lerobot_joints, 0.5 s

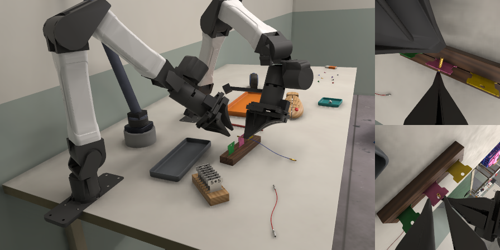R joints 65 1 133 2 125 76, 285 36 61, 76 27 -59, 15 81 57, 18. L joints 29 26 92 55 64 22, 337 44 54, -12 -43 -90, 13 89 -44, 0. Camera 589 -733 409, -46 81 -37, 88 47 -7
{"right_j1.pos": 65.1, "right_j2.pos": 1.2, "right_j3.pos": 133.2, "right_j4.pos": 1.8, "right_j5.pos": 124.9, "right_j6.pos": 75.8, "right_grip.pos": 24, "left_j1.pos": 29.2, "left_j2.pos": 26.4, "left_j3.pos": 92.1, "left_j4.pos": 54.8, "left_j5.pos": 64.4, "left_j6.pos": 22.0, "left_grip.pos": 0}

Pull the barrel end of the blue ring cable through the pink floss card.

{"right_j1.pos": 64.6, "right_j2.pos": 2.6, "right_j3.pos": 132.7, "right_j4.pos": 0.1, "right_j5.pos": 124.2, "right_j6.pos": 75.3, "right_grip.pos": 24, "left_j1.pos": 29.5, "left_j2.pos": 25.5, "left_j3.pos": 93.4, "left_j4.pos": 54.1, "left_j5.pos": 64.5, "left_j6.pos": 22.3, "left_grip.pos": 0}
